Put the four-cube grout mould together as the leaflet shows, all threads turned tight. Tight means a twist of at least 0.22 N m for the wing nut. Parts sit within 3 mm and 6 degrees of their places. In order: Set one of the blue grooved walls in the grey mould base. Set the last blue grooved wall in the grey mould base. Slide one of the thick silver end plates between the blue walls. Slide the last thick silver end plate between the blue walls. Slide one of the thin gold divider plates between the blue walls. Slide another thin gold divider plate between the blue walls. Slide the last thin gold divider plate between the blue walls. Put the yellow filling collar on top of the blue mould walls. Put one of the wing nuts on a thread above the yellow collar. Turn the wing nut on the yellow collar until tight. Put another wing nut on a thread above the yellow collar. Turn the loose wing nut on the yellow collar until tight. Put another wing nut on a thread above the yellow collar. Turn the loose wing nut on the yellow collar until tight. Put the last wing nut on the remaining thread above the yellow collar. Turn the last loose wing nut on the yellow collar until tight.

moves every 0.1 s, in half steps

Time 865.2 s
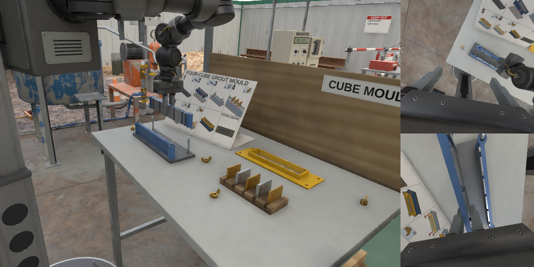C521 R471583515500600500419500441015e511486478 L431517543500600500579500439110e374412540

hold
hold
hold
R498514498500502500500
R498538498
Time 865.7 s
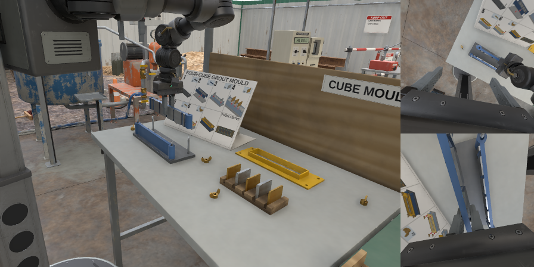C521 R471586514500600500419500441015e511487478 L431517543500600500579500439110e374412540

R499550496
R498540500
R498532500
R496532497
R496538497
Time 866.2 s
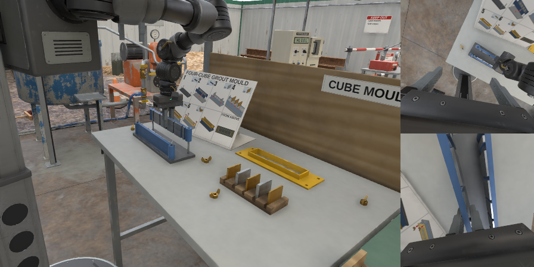C521 R471598514500600500419500441015e509497479 L431517543500600500579500439110e374412540

R496546497e489536506
R496548497e489538504
R498546500e489536504
R496530499e491526503
R498514498e493514503
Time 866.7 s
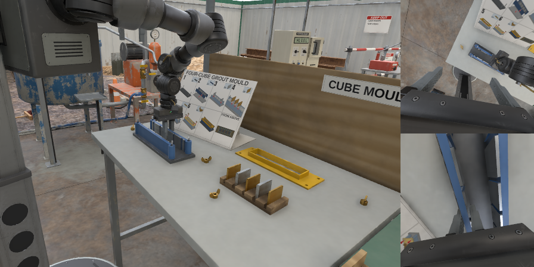C521 R471610514500600500419500441015e507506479 L431517543500600500579500439110e374412539

R496496497e498502502
Re497498504
hold
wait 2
R498488500
R498488500500500500500
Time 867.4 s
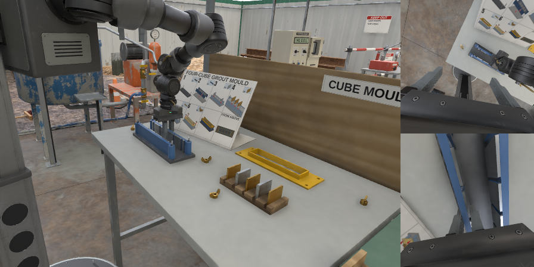C521 R471610514500600500419500441015e507506479 L431517543500600500579500439110e374412539

hold
hold
R498500498500500500517 L494498499500496500460
L492498501500488500460e493506517
R498498498 L484500507500472500460e483516538
R500490500 L479500515500454500460e472524554
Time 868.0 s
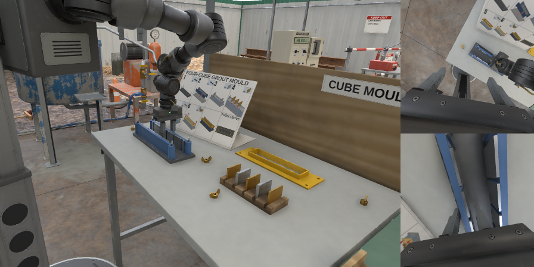C521 R470610514500600500419500441032e507506479 L430517543500600500583500445089e373413542

R500456500 L471502523500438500460e465520549
R500416500 L465500526500426500466e461522550
R501388496 L461500525500420500500e459522549
R506386489500496500500 L459498523500418500500
R524412470500484500500 L461498525500420500500
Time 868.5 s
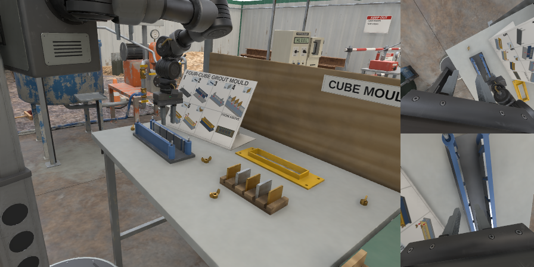C521 R471592514500600500419500441032e511493478 L422517549500600500600500500040e364418554

R544446447500470500500 L463498526500420502500
R570478417498454500500 L465500526500420502500
R588492396498440500500e569472399 L465500524500420502500
R598498384498432500500 L468500521502430500500
R599498380500430500500 L472498517502442500500
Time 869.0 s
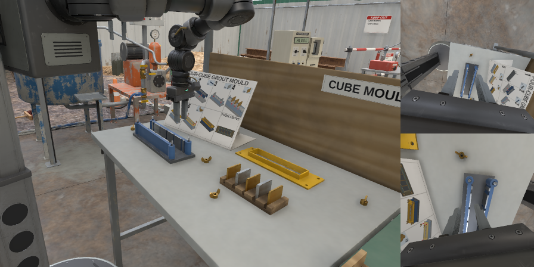C521 R486585495500600500447500415032e524485459 L414517555500600500580500560040e355421560

R599500380500430500500 L482498511502462500500
R601500380500430500500 L491498506500478500500e492496501
R603500380498428500500
R603500378498428500500e523508329
R603500378500428500500e509512327 L498500500500500500500
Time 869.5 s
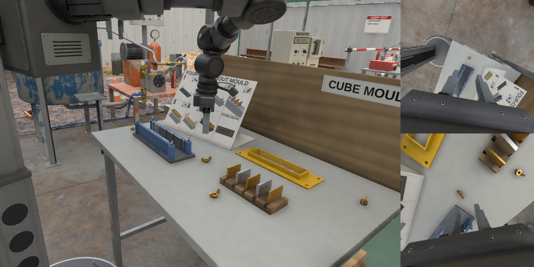C521 R510584466500600500502500400032e535484421 L411517557500600500568500574040e352421561

R599500380500430500500 Le500500500
R596500385500430498500
R588504394500436498500
R575510412500446498500
R559526431498458500500
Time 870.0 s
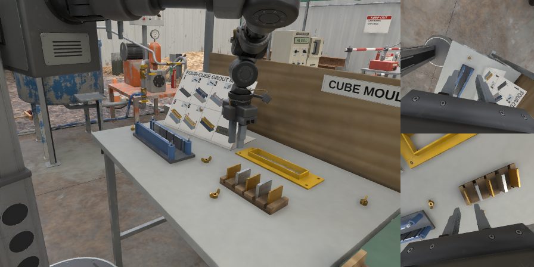C521 R531585440500600501551501414032e531487386 L411517557500600500568500574040e352421561

R536546458498472500500
R520560477498484500500
R507552493
R502532498
R500512500
